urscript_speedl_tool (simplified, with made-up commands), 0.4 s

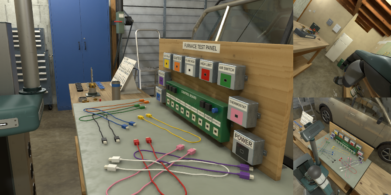R -334 225 265, 20 88 -42, 28 -46 -84, 18, tips 15 24 124, 15 70 125, 6 44 74. Base. Camera 395, 0 24 97, 100 0 0

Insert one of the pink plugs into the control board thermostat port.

speedl(in_tool([0.191, -0.044, 0.023, 0.04, 0.38, -0.06]), a=5)
rq_move(207)
set_thumb([0.000, 0.000, 0.000])
set_index([0.000, 0.000, 0.000])
set_middle([0.000, 0.000, 0.000])
set_base([0.000, 0.000, 0.000])
